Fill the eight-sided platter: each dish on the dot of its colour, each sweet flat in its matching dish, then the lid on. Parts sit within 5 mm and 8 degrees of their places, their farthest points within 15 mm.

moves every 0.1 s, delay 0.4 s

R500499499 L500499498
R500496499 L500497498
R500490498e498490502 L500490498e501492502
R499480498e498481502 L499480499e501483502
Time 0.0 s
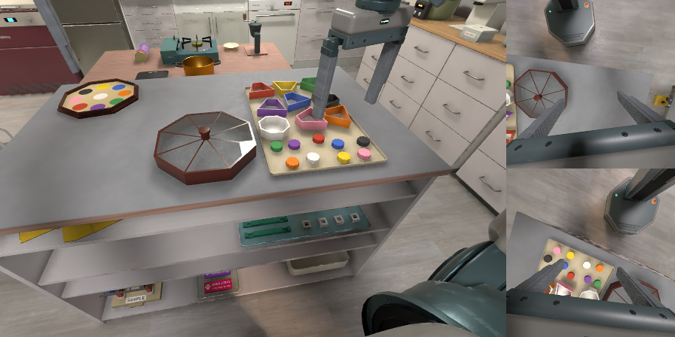C544 R548563359500600500410500456128e621492316 L405542347500600500410500456128e382490266 E474544

R499471498e498473501 L499471499e501475502
R499466498e497470501 L499466498e502473503
R500467498e497470501 L500468498e502473503
R500470499e498471501 L500470498e501473502
R500472499e498472502 L500473498e500474502
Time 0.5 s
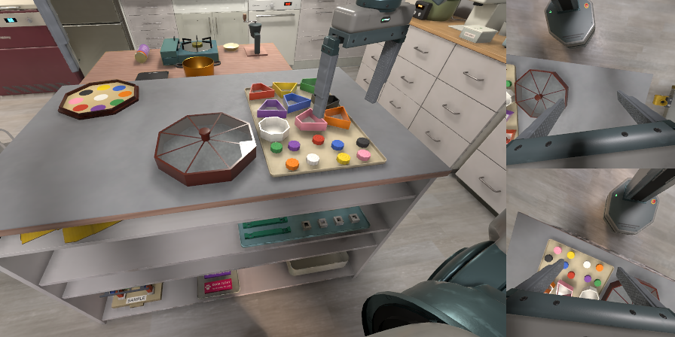C544 R548563359500600500410500456128e621491315 L405542347500600500410500456128e382489266 E474544

R499477499e498474503 L499478498e499475502
R499485498e498481503 L499486498e499483502
Re498490503
hold
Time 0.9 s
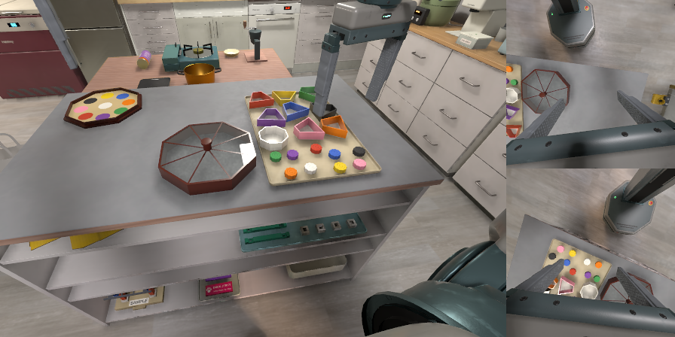C544 R548562359500600500410500456128e621491315 L405540347500600500410500456128e383488267 E474544

hold
L500498499
hold
hold
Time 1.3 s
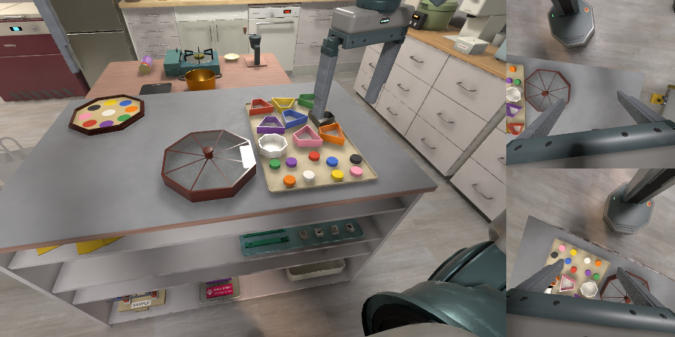C544 R548563359500600500410500456128e621492316 L405542347500600500410500456128e382490266 E474544

B500500499
B501501495
B502502488
B503504481
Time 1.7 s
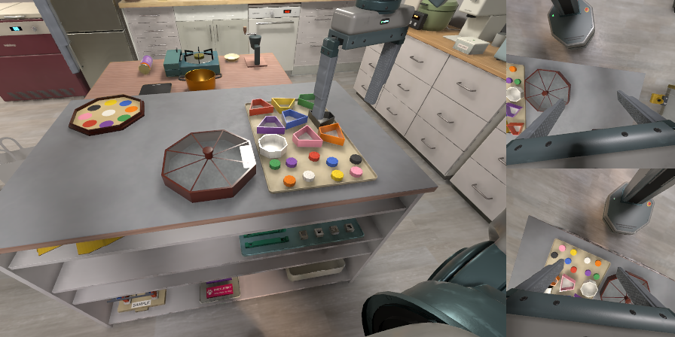C544 R548563359500600500410500456128e621492316 L405542347500600500410500456128e382490266 E474544

B504505474
B506506467
B507507461
B508508456
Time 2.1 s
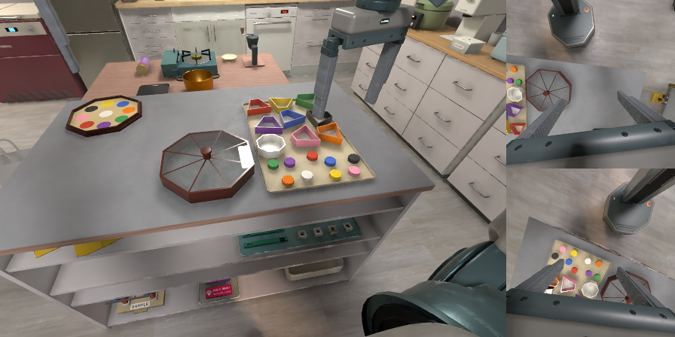C544 R548563359500600500410500456128e621492316 L405542347500600500410500456128e382490266 E474544

B508509450
B509510444
B510511439
B512512435
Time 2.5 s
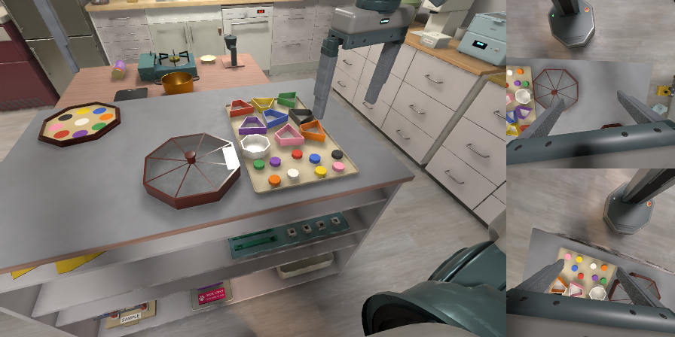C544 R548563359500600500410500456128e621492316 L405542347500600500410500456128e382490267 E474544

B513512430
B513513426
B513513423
B514514421
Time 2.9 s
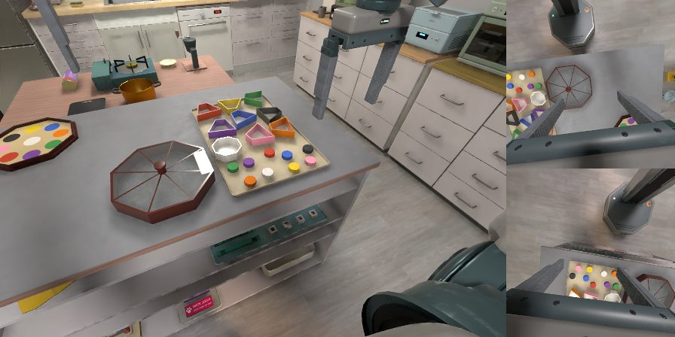C544 R548563359500600500410500456128e621492316 L405542347500600500410500456128e382490266 E474544

B515514418
B515515416
B515515415
B515515415
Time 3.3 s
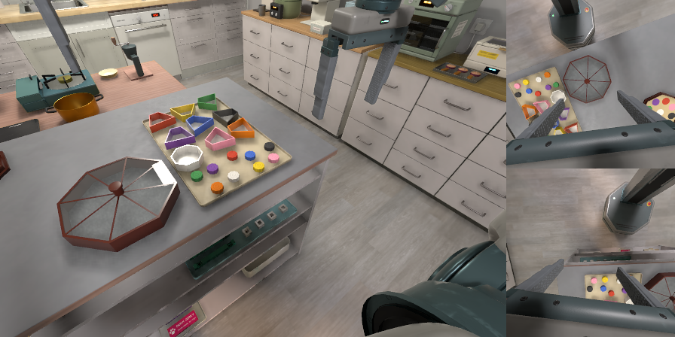C544 R548563359500600500410500456128e621492315 L405542347500600500410500456128e382490266 E474544

B515514415
B515514415
B515515416
B514515418
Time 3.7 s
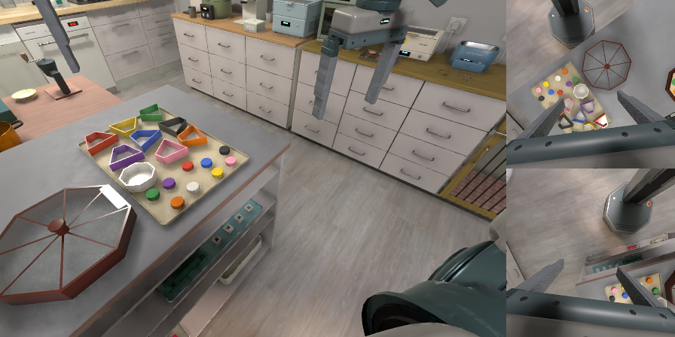C544 R548563359500600500410500456128e621492316 L405542347500600500410500456128e382490266 E474544

B514514420
B514513422
B513513425
B512512429
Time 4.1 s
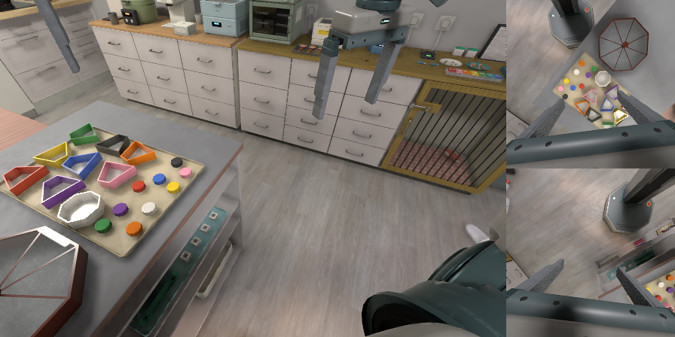C544 R548563359500600500410500456128e621492315 L405542347500600500410500456128e382490266 E474544

B511512434
B511511438
B510510443
B509509448
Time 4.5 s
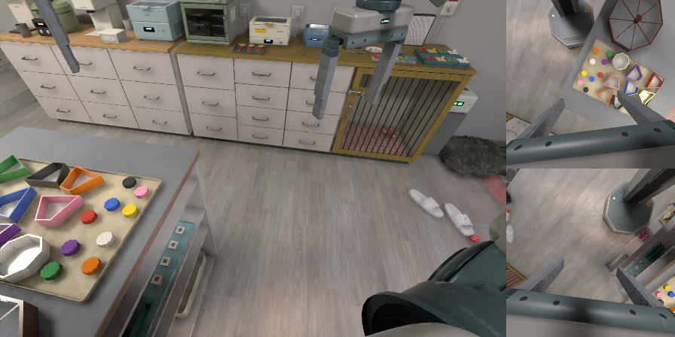C544 R548563359500600500410500456128e621492315 L405542347500600500410500456128e382490266 E474544

B508509454
B507507460
B505506467
B504505473
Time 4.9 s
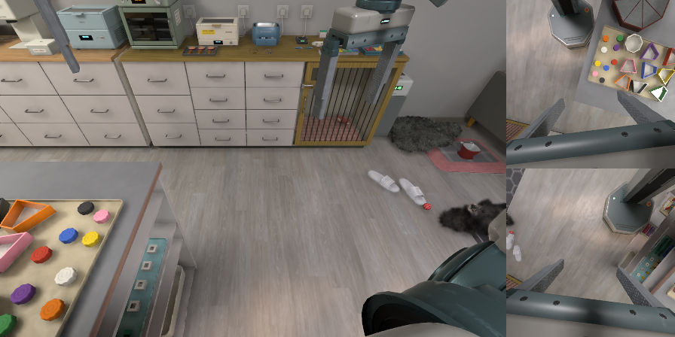C544 R548563359500600500410500456128e621492316 L405542347500600500410500456128e382490266 E474544

B503504479
B503502486
B501501493
hold
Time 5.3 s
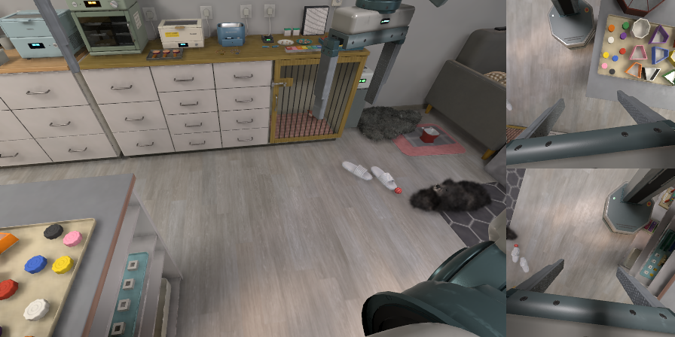C544 R548563359500600500410500456128e621492315 L405542347500600500410500456128e382490266 E474544

hold
hold
hold
hold
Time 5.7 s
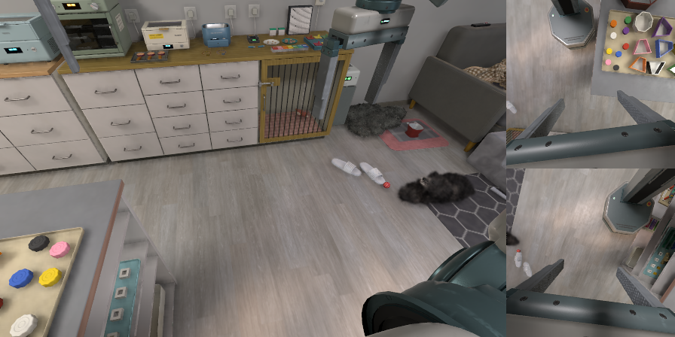C544 R548563359500600500410500456128e621492315 L405542347500600500410500456128e382490266 E474544

E502500
E516500
E540500
E571500
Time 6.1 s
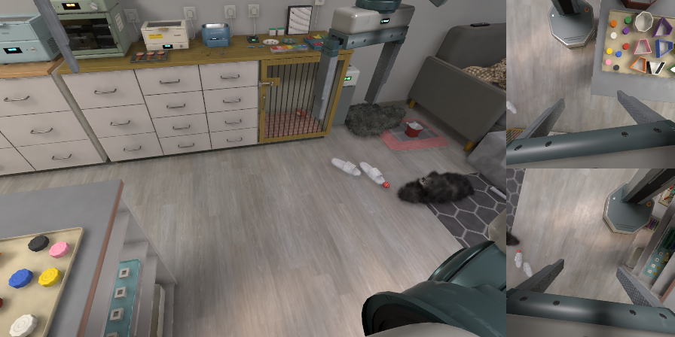C544 R548563359500600500410500456128e621492316 L405542347500600500410500456128e382490266 E474544

E602499
E628499
E648499
E659499
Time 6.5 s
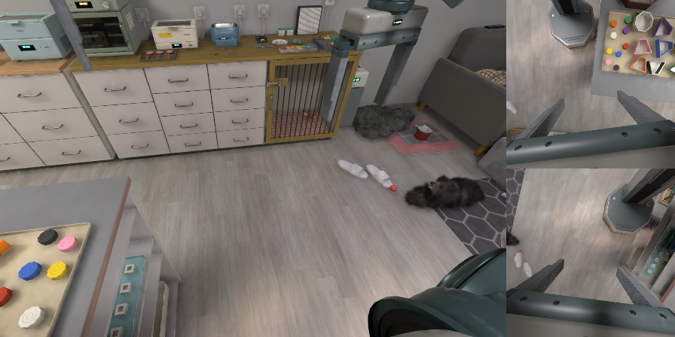C544 R552563357500600500409500459128e624492312 L409542350500600500409500459128e383490270 E476544

E661499
E654500
E638500
E615500
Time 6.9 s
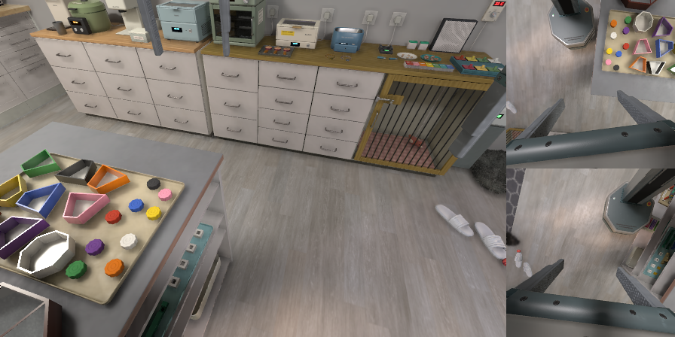C544 R609563315500600500401500510128e648492240 L481542380500600500400500510128e419490323 E506544

E585499
E552500
hold
hold
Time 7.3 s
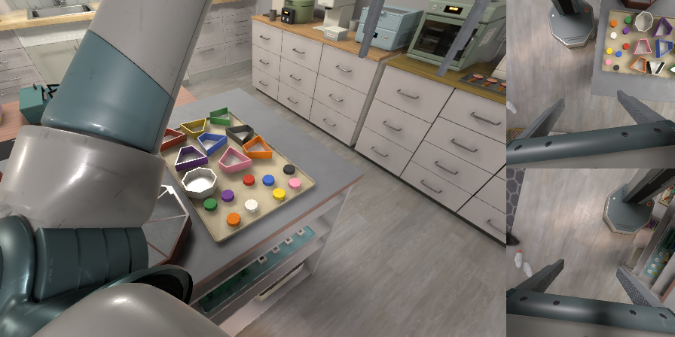C544 R638563230500600500428500570128e623492146 L579542360500600500428500570128e495490354 E545544

hold
hold
hold
hold
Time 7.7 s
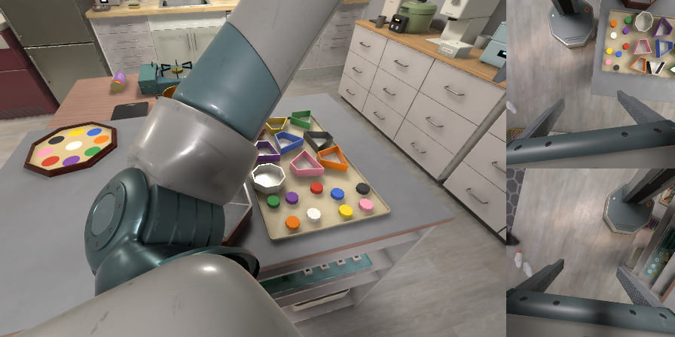C543 R633563191500600500451500587128e594492115 L612542332500600500451500587128e530490351 E561544

L494504508500500500460
L489509517500501500460
L481518531500503500460
L475525544500506500460e475517533
L469532555500511500460e468522539
L465536561500516500460e464527542
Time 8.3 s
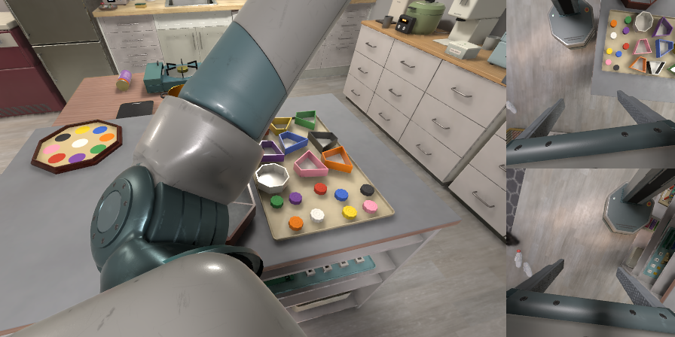C543 R632563188500600500453500588128e592492113 L614542331500600500452500588126e532490350 E562544

L463538563500519500467e462531542
L463539564500521500500e462532539
L463538565500521500500e462533535
L463539565500521500500e463533532
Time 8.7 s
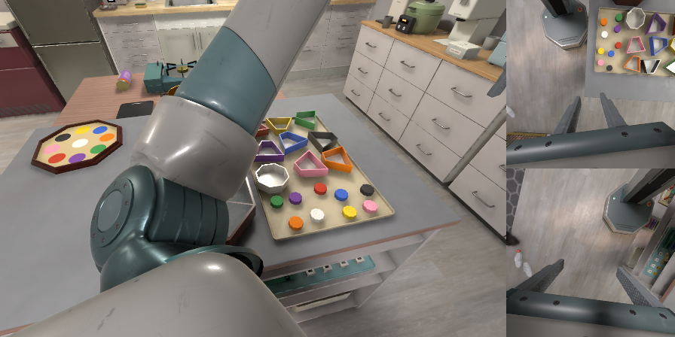C543 R632563188500600500453500588128e592492113 L607550343500600500458500591046e524495360 E562544

L463539564500521500500e464533528
L463539564500521500500e465533525
L462539564501521500500e467532522
L463538565501521500500e468531519
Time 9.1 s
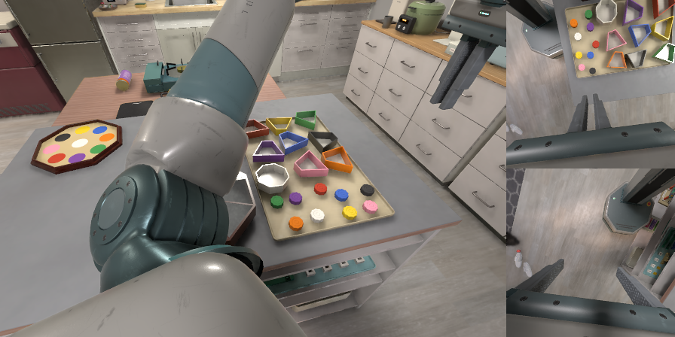C543 R632563188500600500453500588128e592493113 L596563364500600500479500598013e511505373 E562544

L463539565501521500500e471530516
L463539564500521500500e474528513
L463539564500522500500
L463538564501522500500
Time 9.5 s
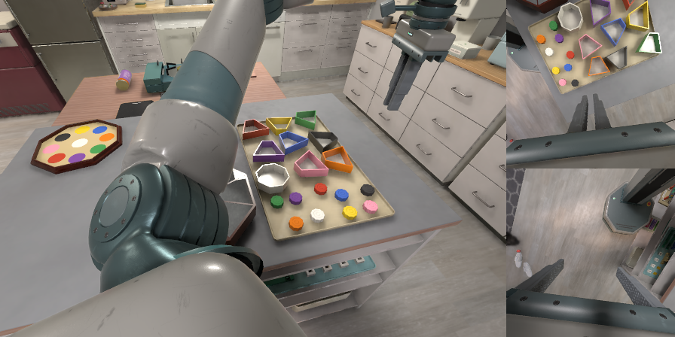C543 R632563188500600500453500588128e592493113 L584576385500600499504501600013e499516382 E562544

L463538564501521500500
L463539564501521500500
L463539564501518500500e494522505
L464538562501515500500e500520504
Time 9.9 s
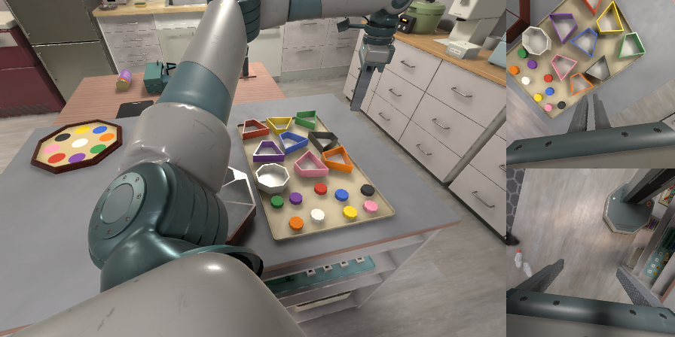C544 R632563188500600500453500588128e592493113 L573587404500600499524501597013e489525387 E562544

L468538555501510500500e503519502
L474538546501506500500
L482535531
L490530517
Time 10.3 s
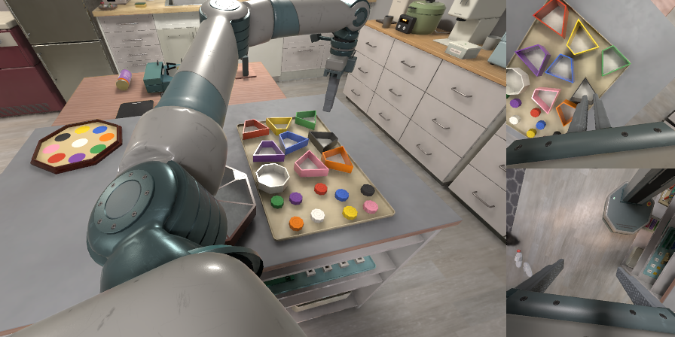C544 R632563188500600500453500588128e592492113 L560602428500600499549501587013e484534390 E562544

L496519507
hold
hold
hold
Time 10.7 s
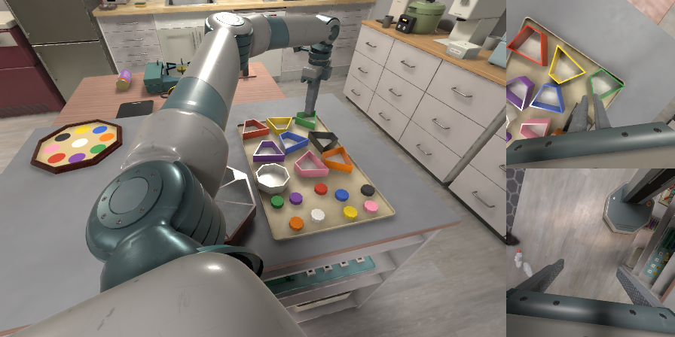C544 R632563188500600500453500588128e592492113 L551614443500600498557501582013e485541390 E562544

hold
hold
hold
L499498497
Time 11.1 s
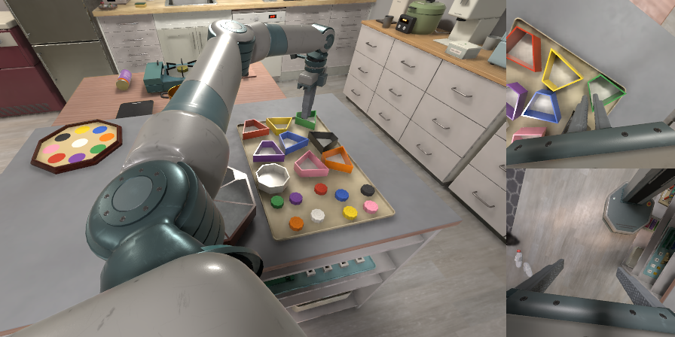C544 R632563188500600500453500588128e592492113 L550620446500600499557501582013e486543391 E562544

L499497497
hold
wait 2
L500504499
L500509498
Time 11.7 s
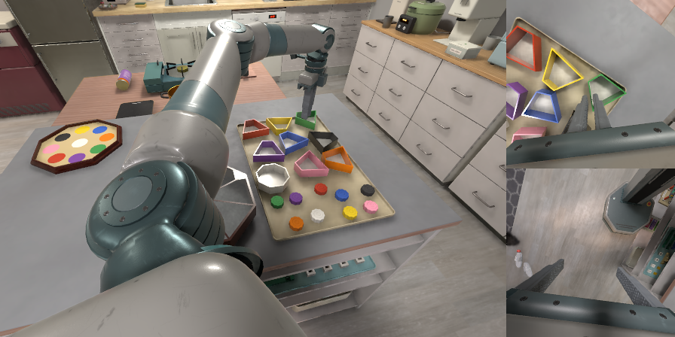C544 R632563188500600500453500588128e592492113 L550620446500600499557501582013e485543391 E562544

L500514498
L499516499
L499514499501500499500
L499511499
L499507499
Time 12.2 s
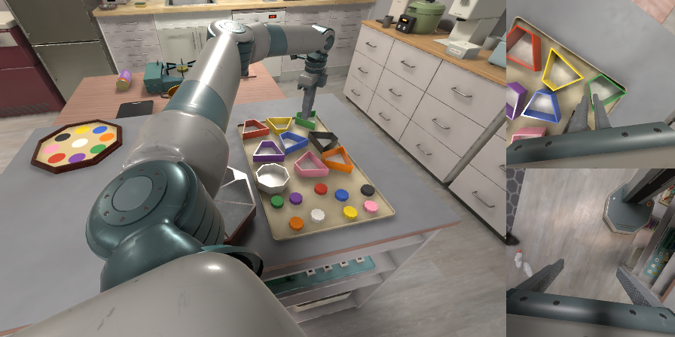C544 R632563188500600500453500588128e592492113 L550621446500600499557501582013e485544391 E562544

hold
L500500499
L500499499500500500495
hold
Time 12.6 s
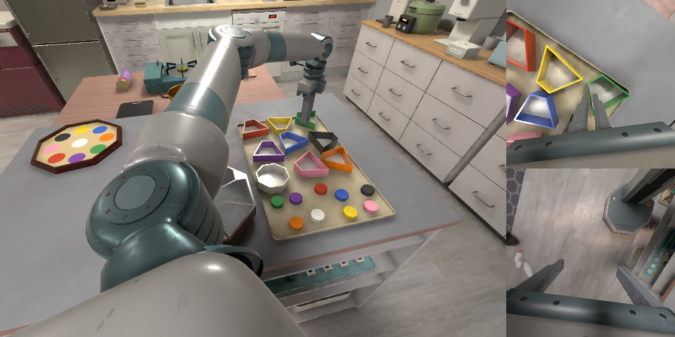C544 R632563188500600500453500588128e592492113 L550627445500600500557500582013e485546391 E562544

L500498499500500500497
hold
hold
hold
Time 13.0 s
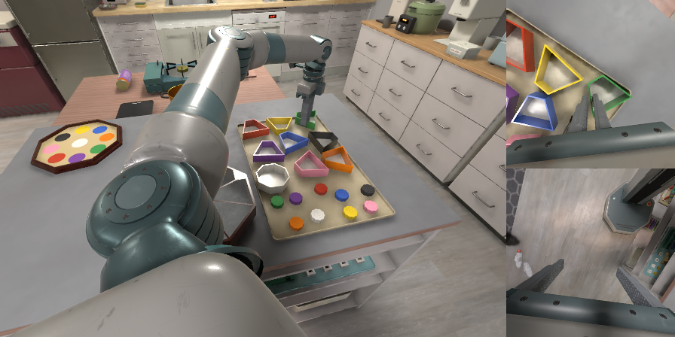C544 R632563188500600500453500588128e592492113 L550628445500600500557500582007e485546391 E562544

L499489499500500500497
L499478499e502490499
L498462498e499481498
L495451497500500500504
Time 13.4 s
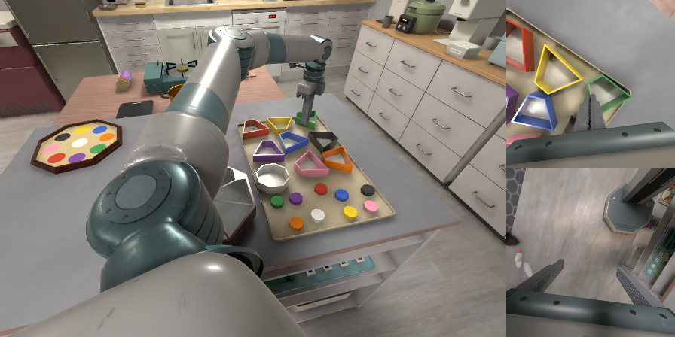C544 R632563188500600500453500588128e592492113 L550628445500600500557500582002e485546391 E562544

L485452495
L472461493
L453476489500501500500
L437487486
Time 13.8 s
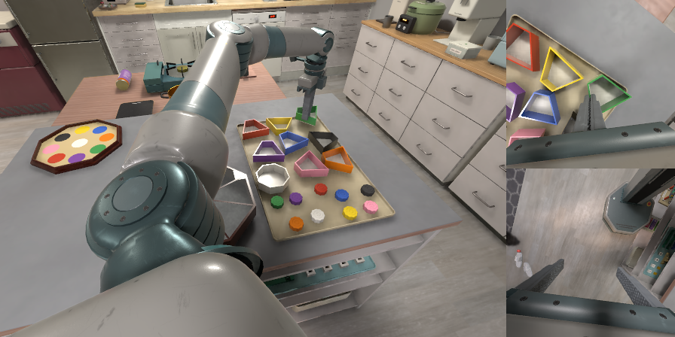C544 R632563188500600500453500588128e592492113 L550622445500600500557500582002e485544391 E562544

L425495483500502500500
L420498481499502500500
L418499481499503501500
L418499480
